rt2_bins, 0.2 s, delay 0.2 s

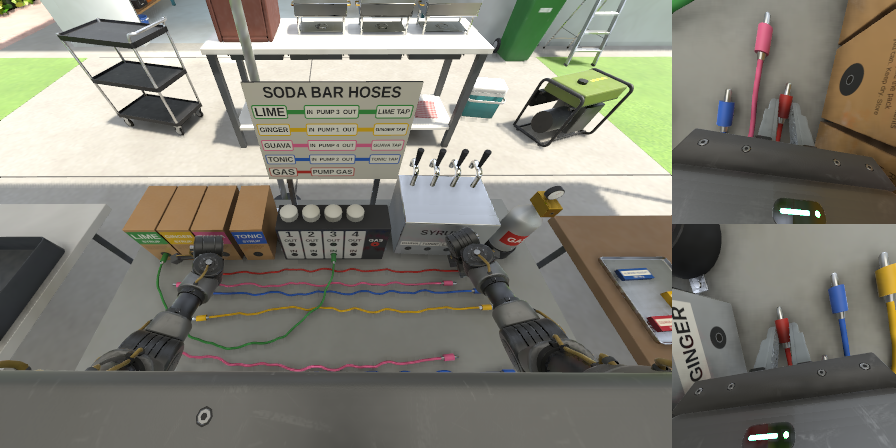R 501 -455 15, 0 -41 -91, -100 1 0, 16. L 487 456 18, 4 42 -91, 100 -1 4, 16. Base. Head 0 54. Camera 122 0 823, 58 0 -81, 0 -100 0

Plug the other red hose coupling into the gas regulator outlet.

0 127 132 148 126 127 136 254 128 121 150 128 122 121 255 128 128 128 128 128
